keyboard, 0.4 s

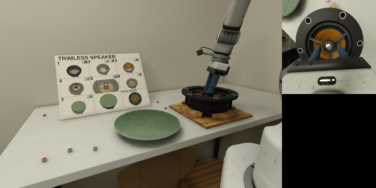R 298 169 654, -23 97 4, 18 0 98, 54. Camera 276, -1 27 96, 100 2 0

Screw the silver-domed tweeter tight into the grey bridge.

> f1 s1 i1 q34 l7
